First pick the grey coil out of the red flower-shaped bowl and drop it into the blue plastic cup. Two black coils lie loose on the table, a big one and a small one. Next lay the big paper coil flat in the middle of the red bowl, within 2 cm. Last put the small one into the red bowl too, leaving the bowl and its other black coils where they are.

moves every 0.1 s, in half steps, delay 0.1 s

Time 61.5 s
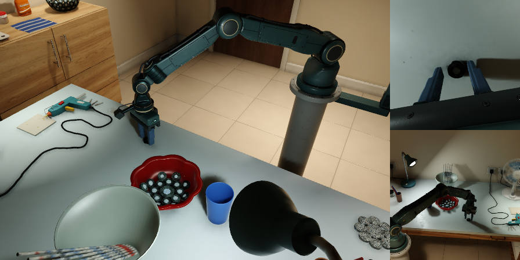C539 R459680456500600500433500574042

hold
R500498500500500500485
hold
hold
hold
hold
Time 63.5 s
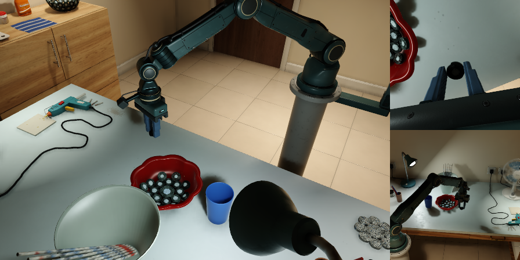C539 R468658440500600500433500574030

R555510394
R557524395
R553542402
R546560412
R531570439
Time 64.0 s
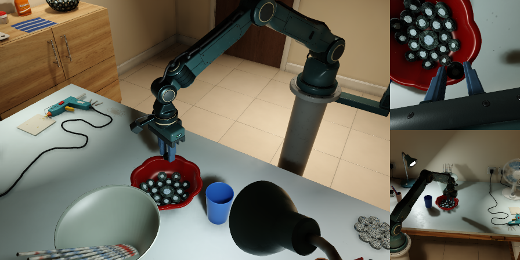C539 R482661412500600500433500574030

R520572463
R509554482
R504536492
R500518498
R500512500
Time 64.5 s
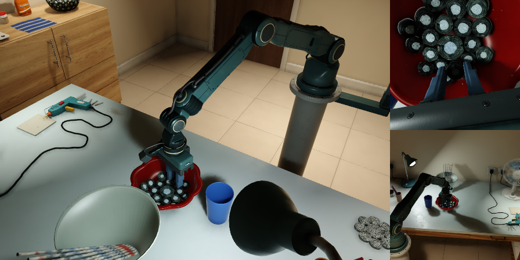C539 R487675403500600500433500574030

hold
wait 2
R500500500500500500510
R500500500500500500506
hold
hold
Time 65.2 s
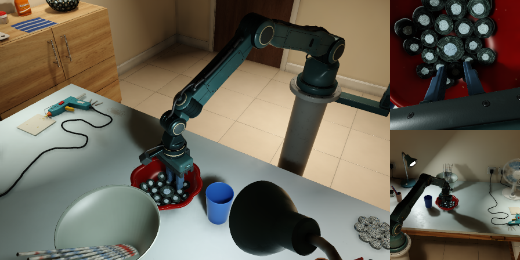C539 R487677403500600500433500574030

hold
hold
R500492500
R500476500
R500446500500500500524
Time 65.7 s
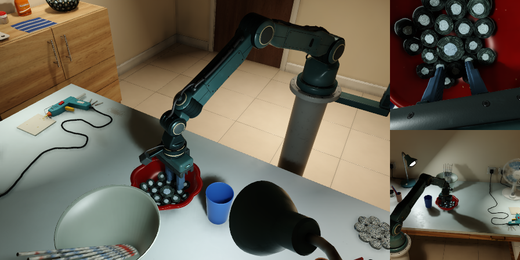C539 R487676403500600500433500574036

R500414500
R500398500
R500400500
R500418500
R500440500
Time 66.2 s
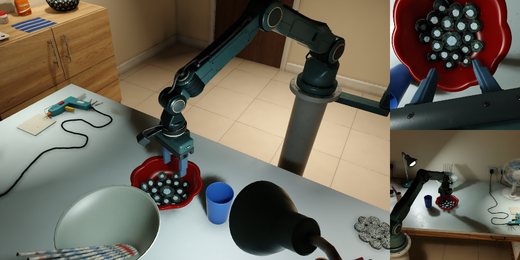C539 R487658403500600500433500574060

R500466500
hold
hold
hold
hold
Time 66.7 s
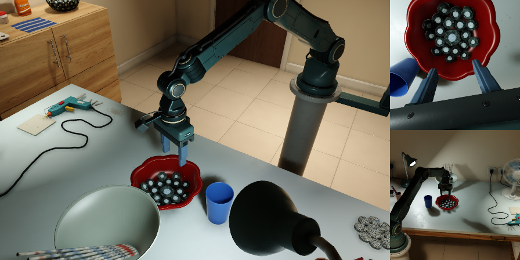C539 R487649403500600500433500574060

hold
hold
hold
hold
hold
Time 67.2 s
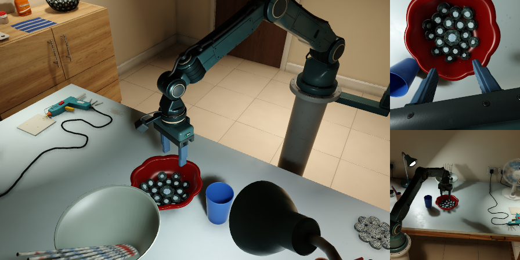C539 R487649403500600500433500574060

hold
hold
hold
hold
hold
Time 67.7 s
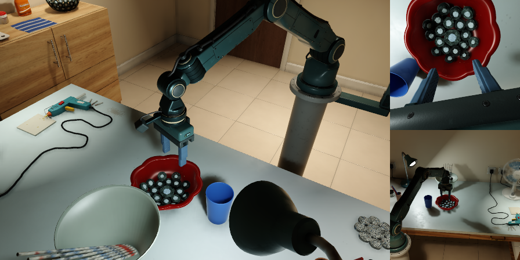C539 R487649403500600500433500574060

done
